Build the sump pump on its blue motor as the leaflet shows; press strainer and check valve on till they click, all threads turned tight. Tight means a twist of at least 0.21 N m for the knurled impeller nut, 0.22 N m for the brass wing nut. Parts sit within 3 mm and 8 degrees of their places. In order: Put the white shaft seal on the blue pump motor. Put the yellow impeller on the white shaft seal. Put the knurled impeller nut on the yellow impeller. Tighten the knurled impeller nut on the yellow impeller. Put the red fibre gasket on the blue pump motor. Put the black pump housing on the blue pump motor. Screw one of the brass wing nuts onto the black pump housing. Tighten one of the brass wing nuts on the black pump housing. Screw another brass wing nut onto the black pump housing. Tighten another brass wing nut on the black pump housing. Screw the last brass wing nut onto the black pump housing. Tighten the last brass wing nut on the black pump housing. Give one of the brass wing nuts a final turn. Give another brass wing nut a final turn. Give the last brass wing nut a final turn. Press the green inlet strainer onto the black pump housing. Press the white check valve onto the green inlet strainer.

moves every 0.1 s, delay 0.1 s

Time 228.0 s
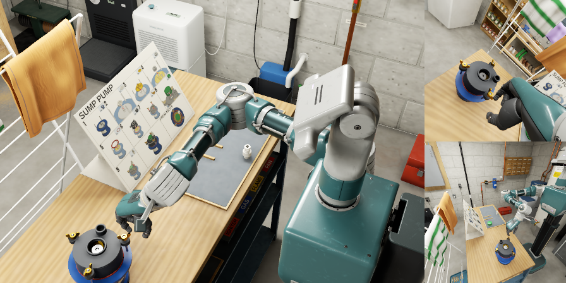C544 R450746433504600498407505537015t515525624i515568625m506543573r490540566l478539559e509701496

R490512491i500501500m500500501
R497511505
R498505512
R501500516
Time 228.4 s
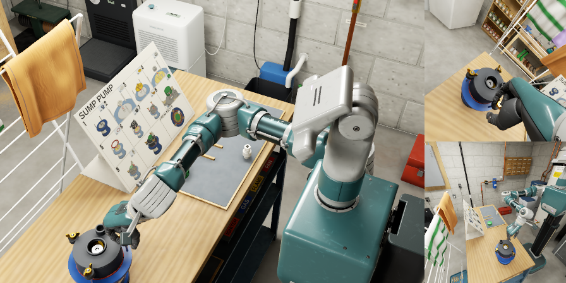C544 R445750430505600498407505537015t515525624i516567625m506543574r490540566l478539559e508703494

R506499516i499501501
R512499513
R516500509i498501500
R518501503i498499500
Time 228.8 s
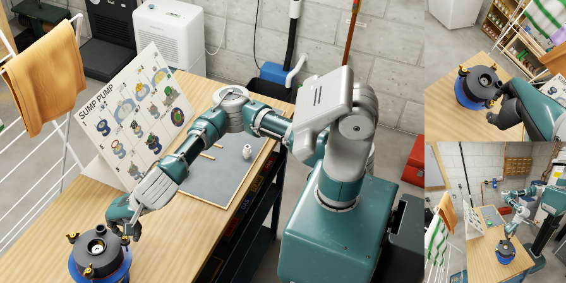C544 R446749435504600498407505537016t515525624i516570626m506543574r490540566l478539559e512703498

R517501497i499496499
R512495494i500494499
R503489492i501493499e496492498
R489488484i501493499e485491487
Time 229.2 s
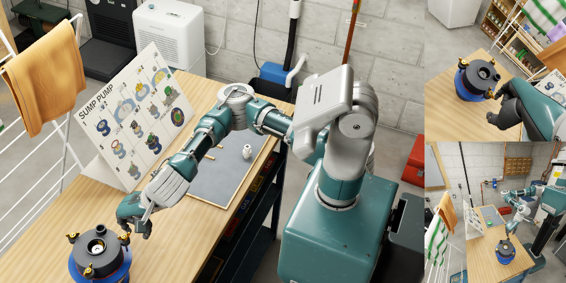C544 R453748436504600498407505538017t515525624i514571626m506543574r490540566l478539559e514702500

R478494476500500500500e479495480
R481506480i500498500
R490512492i500501500
R497511505i500502500
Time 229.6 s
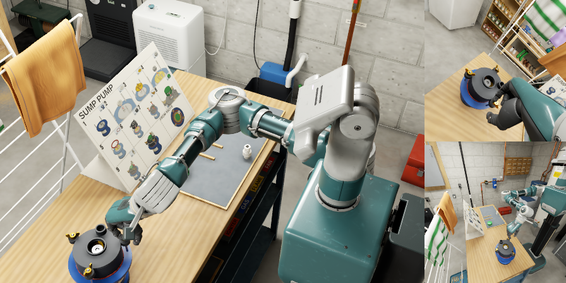C544 R446747429505600498407505537014t515525624i515566625m506543574r490540566l478539559e508701494

R498504512
R501500516
R506500516
R511500514
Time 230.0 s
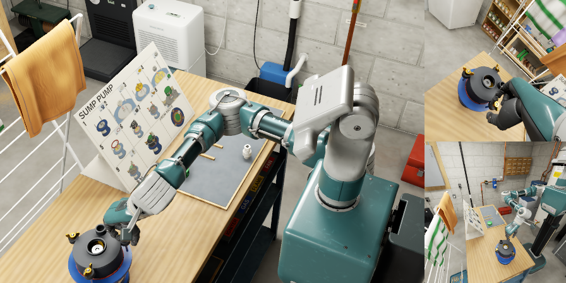C544 R445750433505600498407505537015t515525624i516567625m506543574r490540566l478539559e510703495

R516500509
R518501503i498500500
R517500497i499497500
R512494494
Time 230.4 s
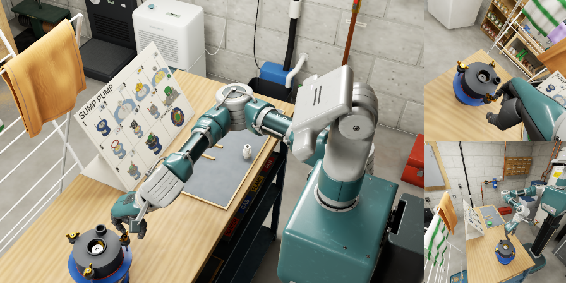C544 R450750437504600498407504537018t515525624i515573626m506543574r490540566l478539559e514703500

R503489492i500493499
R489489484i500493499e486492488
R478494476i501494499e478493479
R480504479
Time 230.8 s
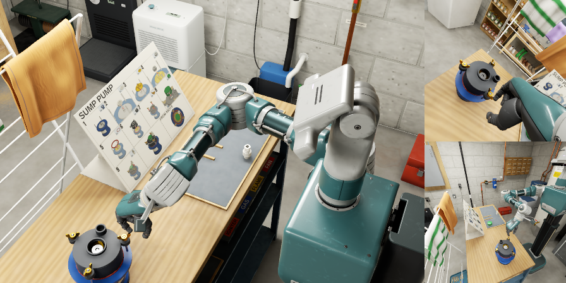C544 R451747435504600498408505538016t515525624i514569625m506543574r490540566l478539559e512702498

R490513491i500501500
R497511505
R498505512
R501500516
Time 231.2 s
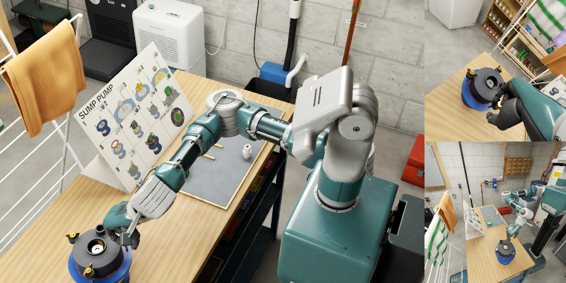C544 R445750430505600498407505537015t515525624i515567625m506543574r490540566l478539559e508703494

R506500517
R512500514i500502500
R516500509i499501500
R518501502
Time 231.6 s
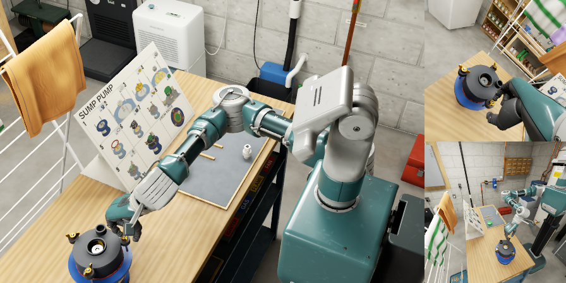C544 R446750436504600498407505537016t515525624i516569625m506543574r490540566l478539559e512703498

R517500496i499496500
R512494494i500494499
R503488492i500493499
R489489484i501492499e486492488
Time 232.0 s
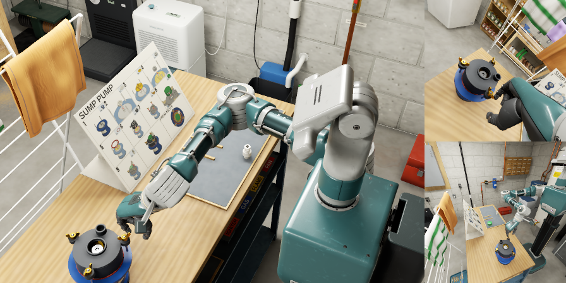C544 R452749436504600498407505538018t515525624i514573626m506543574r490540566l478539559e514703500

R478495476e478493479
R481505480i500498500e483500482
R490512492i500502500
R497511505
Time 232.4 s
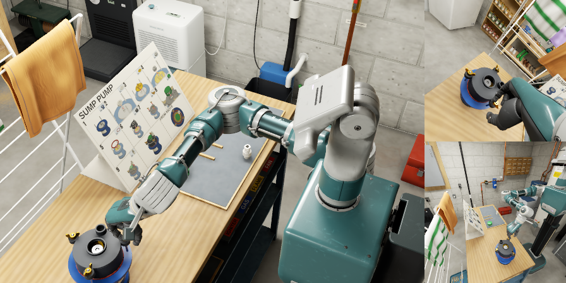C544 R446747429505600498407505537014t515525624i515566625m506543574r490540566l478539559e508701494

R498505512
R501500516
R506499517
R512499514
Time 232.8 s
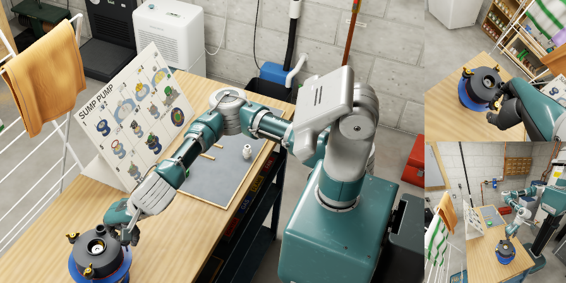C544 R445750433505600498407505537015t515525624i516567625m506543574r490540566l478539559e510703495

R516500509i498500500
R518501502
R517500497
R511494494i500495500
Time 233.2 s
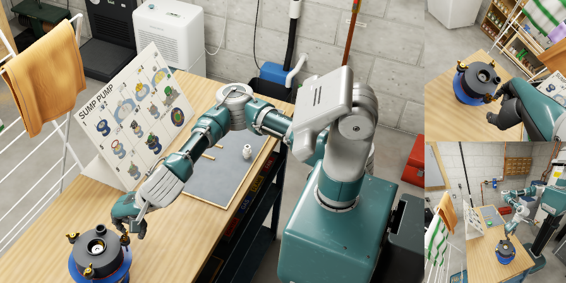C544 R450750437504600498407505537018t515525624i514573626m506543574r490540566l478539559e514703500

R503489492i500494499
R489489484i501493499
R478495476e478496478
R480505479e483500482
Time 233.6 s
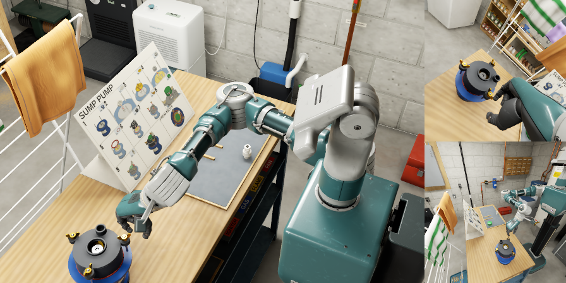C544 R451747435504600498408505538016t515525624i514569625m506543574r490540566l478539559e512702498

R490512491i500501500e494504492
R497511505
R498504512i500502500
R501500516
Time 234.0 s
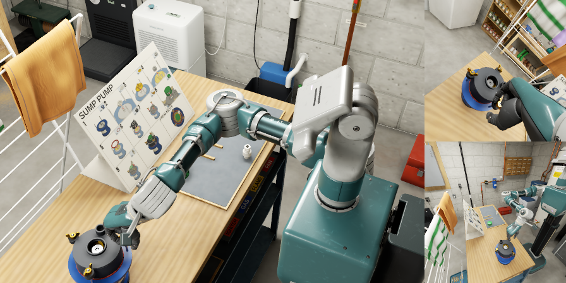C544 R445750430505600498407505537015t515525624i515567625m506543574r490540566l478539559e508703494

R506499517
R512499514
R515500509
R512501505i498500500
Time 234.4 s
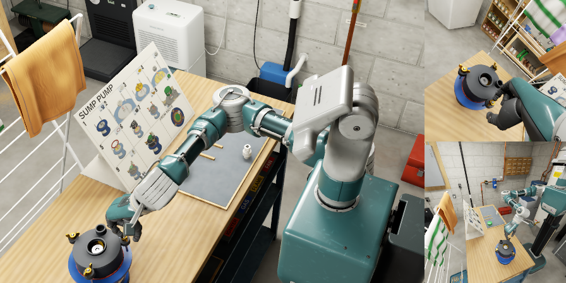C544 R447750436504600498407505537016t515525624i516569625m506543574r490540566l478539559e512703498

Ri498498500
Ri499496500
Ri500495500
hold
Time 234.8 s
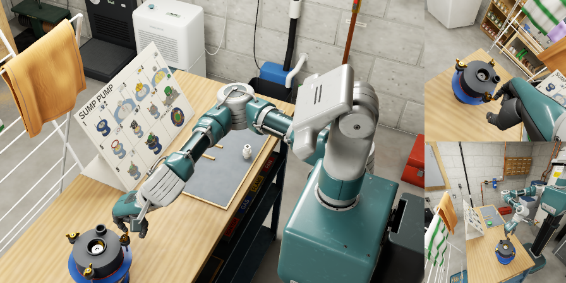C544 R449750438504600498407505537017t515525624i514572626m506543574r490540566l478539559e514703500

R504500496i501494499
R509500494i501493499
R511497493
R508491494i501493499
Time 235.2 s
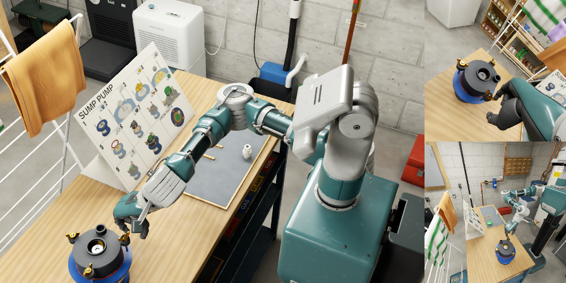C544 R451750437504600498407505538017t515525624i514571626m506543574r490540566l478539559e514703500

R498488491
R483490481i501495499e482492484
R477499477i500501500
R484509484i500503500
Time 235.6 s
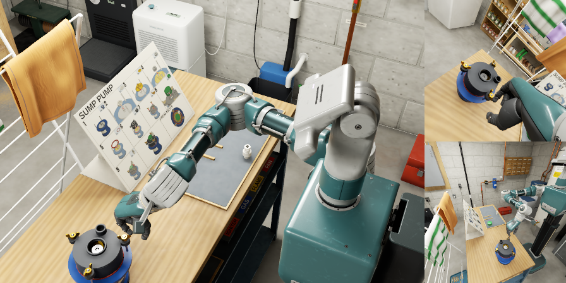C544 R450747433504600498407505538013t515525624i515564625m506543574r490540566l478539559e511701497

R494513497
R498508508i500502500
R499502514i499502500
R503500516
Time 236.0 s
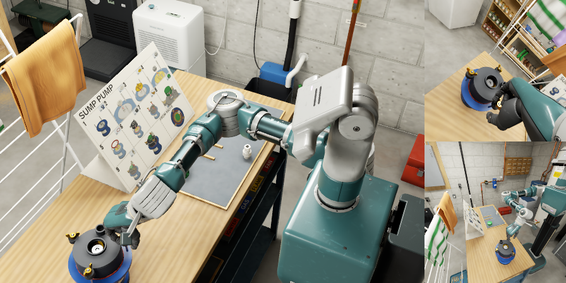C544 R445750430505600498407505537015t515525624i516567625m506543574r490540566l478539559e508703494

R508500515
R513500512
R517500507
R519501500i499498500
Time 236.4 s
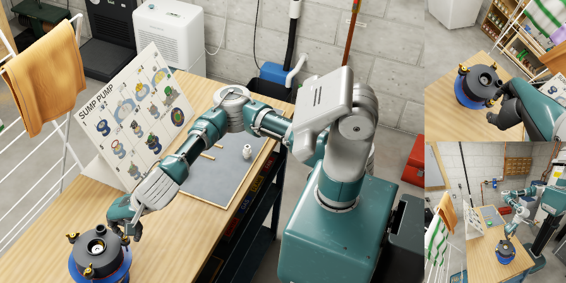C544 R448750436504600498407504537017t515525624i515571625m506543574r490540566l478539559e513703499

R516498495
R509492494i500494500e498493499
R497488490i501493499
R483490480i501493499
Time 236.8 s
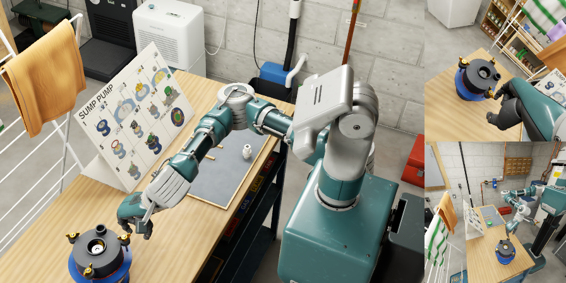C544 R453749436504600498407505538017t515525624i514572626m506543574r490540566l478539559e514703500

R478499476
R485509483i500499500
R494513497i500502500
R497509509
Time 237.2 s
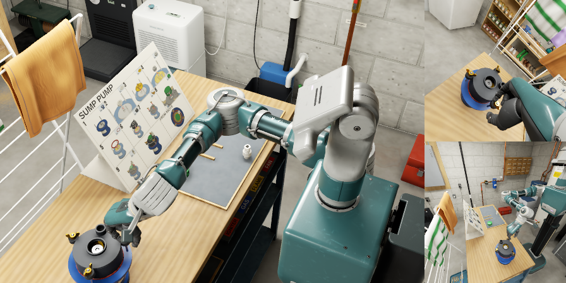C544 R446748429505600498407505537014t515525624i515566625m506543574r490540566l478539559e507702493

R498502515
R503499517
R509499515
R514499512
